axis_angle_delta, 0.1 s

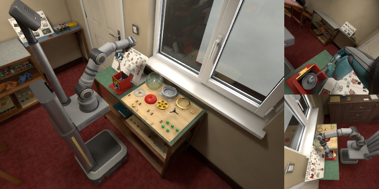R 458 118 1113, -21 -4 -98, -20 98 0, 2, tips 15 28 90, 15 48 92, 6 36 62. Base. Camera -182 -845 1920, 47 49 -74, 73 -69 0

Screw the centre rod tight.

position: -0.1 0.0 0.0; rotation: 0.04 0.13 0.99 3.2; gripper: 0.3; thumb: 0.0 -0.4 0.0; index: 0.1 -0.5 0.0; middle: -0.1 0.0 0.0
